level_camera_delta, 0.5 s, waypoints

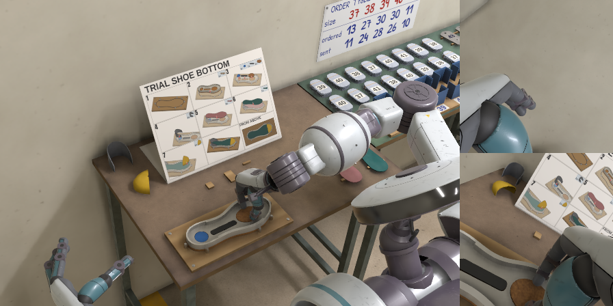R 91 1203 1107, -1 100 -2, -51 1 86, 13, tips 22 35 153, 23 82 155, 9 55 83. L -251 989 771, 26 1 97, 97 0 -26, 119, tips 21 13 152, 30 -130 154, 6 -130 154. Base. Camera 1249, 2 67 74, 100 -3 0

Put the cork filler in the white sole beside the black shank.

R500500500500500500507t500495500i499504500m500500508 L500500500
